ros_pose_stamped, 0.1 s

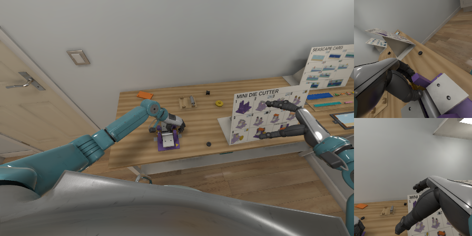R 368 -245 1210, 41 65 -64, 91 -22 35, 96, tips 15 -12 123, 21 106 124, 4 106 125. L 435 71 937, -1 -1 -100, -28 96 0, 32, tips 16 -23 124, 23 -70 125, 6 -70 126. Base. Camera 92 11 1552, 57 9 -82, 15 -99 0
right_pose: {position: {x: 0.3676, y: -0.2449, z: 1.2097}, orientation: {x: -0.667, y: -0.615, z: -0.407, w: 0.110}}
right_gripper: {position: 0.0960}
right_thumb: {thumb_x: 0.0150, thumb_y: -0.0120, thumb_z: 0.1231}
right_index: {index_x: 0.0212, index_y: 0.1056, index_z: 0.1243}
right_middle: {middle_x: 0.0040, middle_y: 0.1063, middle_z: 0.1253}
left_pose: {position: {x: 0.4348, y: 0.0714, z: 0.9372}, orientation: {x: 0.141, y: -0.990, z: 0.002, w: 0.006}}
left_gripper: {position: 0.0321}
left_thumb: {thumb_x: 0.0157, thumb_y: -0.0230, thumb_z: 0.1241}
left_index: {index_x: 0.0234, index_y: -0.0701, index_z: 0.1252}
left_middle: {middle_x: 0.0062, middle_y: -0.0702, middle_z: 0.1256}
base: {forward: 0.0000, left: 0.0000, turn_left: 0.000}

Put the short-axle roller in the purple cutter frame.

right_pose: {position: {x: 0.3676, y: -0.2449, z: 1.2098}, orientation: {x: -0.666, y: -0.615, z: -0.407, w: 0.110}}
left_pose: {position: {x: 0.4371, y: 0.0742, z: 0.9708}, orientation: {x: 0.143, y: -0.990, z: 0.002, w: 0.012}}
left_gripper: {position: 0.0420}
left_thumb: {thumb_x: 0.0147, thumb_y: -0.0181, thumb_z: 0.1241}
left_index: {index_x: 0.0234, index_y: -0.0752, index_z: 0.1252}
left_middle: {middle_x: 0.0062, middle_y: -0.0751, middle_z: 0.1247}
base: {forward: 0.0000, left: 0.0002, turn_left: 0.000}
